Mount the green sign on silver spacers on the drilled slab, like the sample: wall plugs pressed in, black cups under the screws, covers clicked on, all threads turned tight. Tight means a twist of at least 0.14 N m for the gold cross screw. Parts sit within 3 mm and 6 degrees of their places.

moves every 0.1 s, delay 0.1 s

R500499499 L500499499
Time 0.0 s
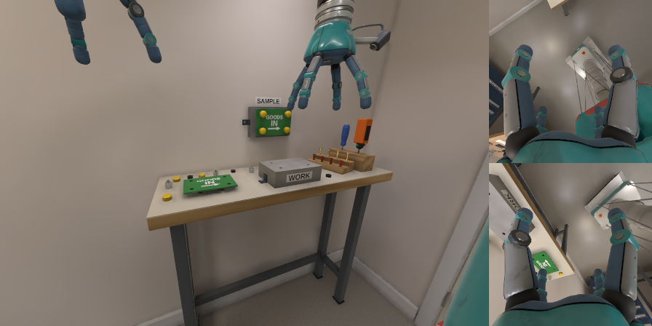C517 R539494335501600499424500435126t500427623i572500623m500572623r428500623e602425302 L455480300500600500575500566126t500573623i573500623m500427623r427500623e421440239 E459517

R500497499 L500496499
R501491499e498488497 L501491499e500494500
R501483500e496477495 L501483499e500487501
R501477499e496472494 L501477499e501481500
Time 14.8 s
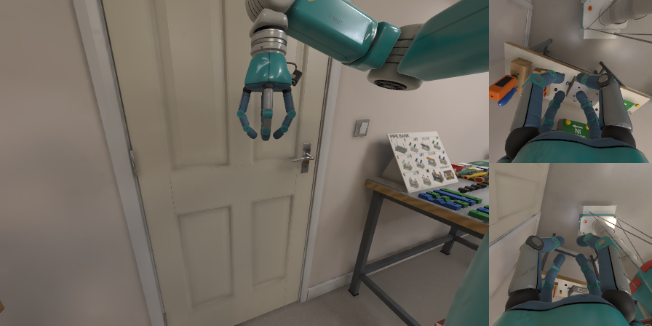C517 R510508329500600500492500400030t500478623i522500623m500521623r478500623e578473340 L417507249500600500600500492030t500522623i522500623m500478623r478500623e376461189 E459517

B504460589
L501499501 B506463593
B507466593
R498499500 B508468603
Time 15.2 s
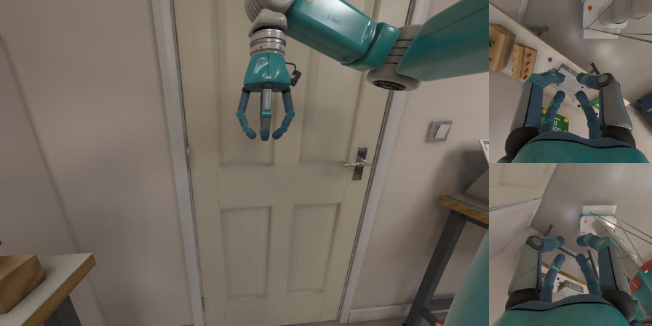C517 R510508328500600500492500400030t500478623i522500623m500521623r478500623e576473342 L417507248500600500600500492030t500522623i522500623m500478623r478500623e377461187 E459517

B508470607
R500498499 B508474602
B509478597
B510481595
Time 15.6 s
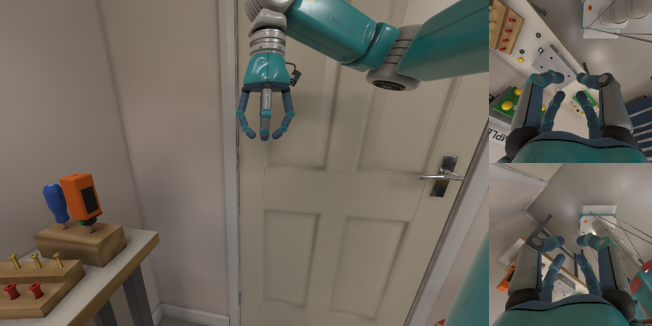C517 R510508328500600500492500400030t500478623i522500623m500521623r478500623e574473343 L417507248500600500600500492030t500522623i522500623m500478623r478500623e378461185 E459517

L499499500 B511483597
B511485596
B512488590
B512491583
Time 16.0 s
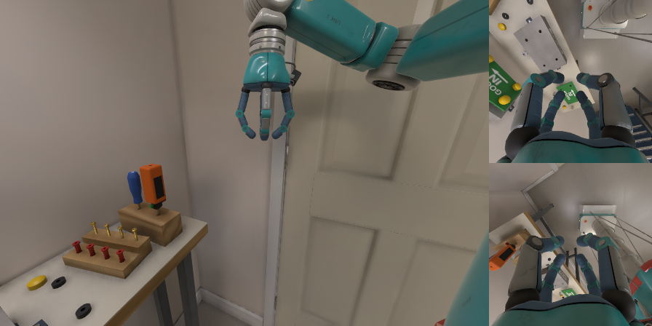C517 R510508328500600500492500400030t500478623i522500623m500521623r478500623e578473340 L417507248500600500600500492030t500522623i522500623m500478623r478500623e377461189 E459517

B512493579
B512495574
R500499499 B511497566
B511499560
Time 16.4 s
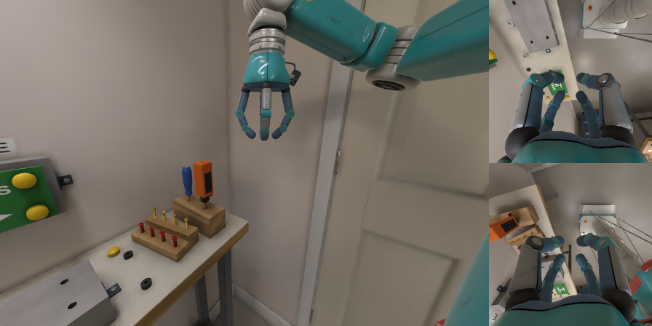C517 R510508328500600500492500400030t500478623i522500623m500521623r478500623e575473342 L417507248500600500600500492030t500522623i522500623m500478623r478500623e377461186 E459517

B510501552
R501499500 B508503544
B507504536
B505506526
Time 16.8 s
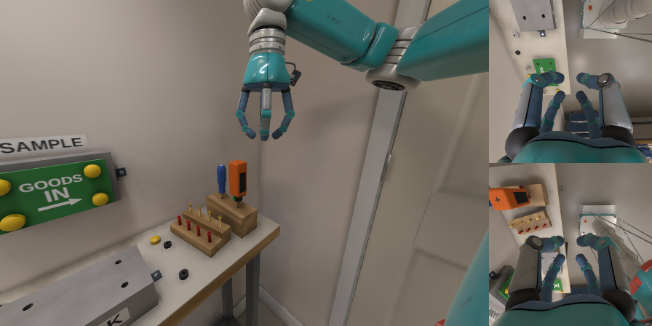C517 R510508328500600500492500400030t500478623i522500623m500521623r478500623e579473340 L417507248500600500600500492030t500522623i522500623m500478623r478500623e377461189 E459517

B504507518
B502508511
R502498499 L502498500
R503498498
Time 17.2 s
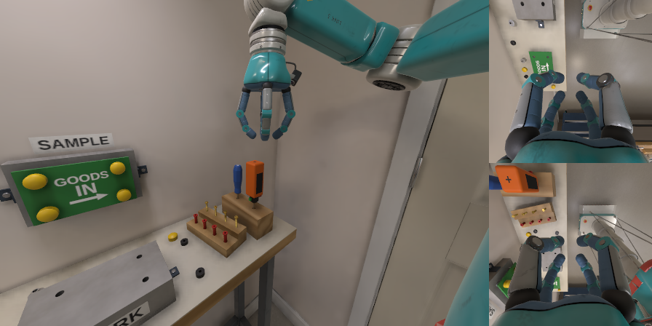C517 R510508328500600500492500400030t500478623i522500623m500521623r478500623e579473340 L417507248500600500600500492030t500522623i522500623m500478623r478500623e377461188 E459517

hold
hold
hold
hold
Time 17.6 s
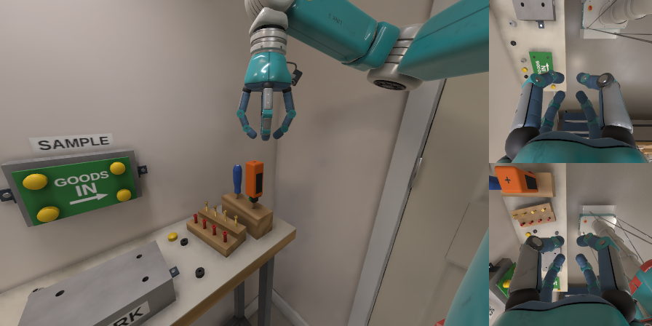C517 R510508328500600500492500400030t500478623i522500623m500521623r478500623e579473340 L417507249500600500600500492030t500522623i522500623m500478623r478500623e377461189 E459517

hold
B500500500 E508502
E532507
E564513
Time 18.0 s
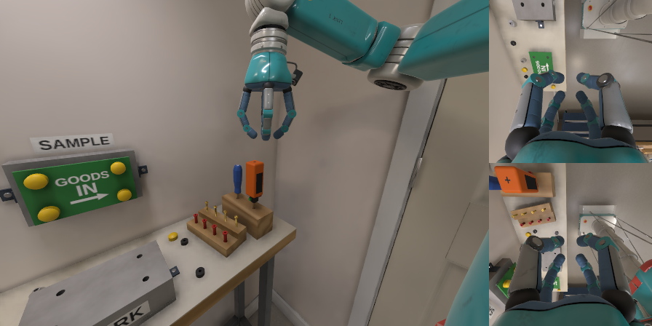C517 R510508328500600500492500400030t500478623i522500623m500521623r478500623e579473340 L417507249500600500600500492030t500522623i522500623m500478623r478500623e377461189 E459517

E596519
E614523
E616524
E599521
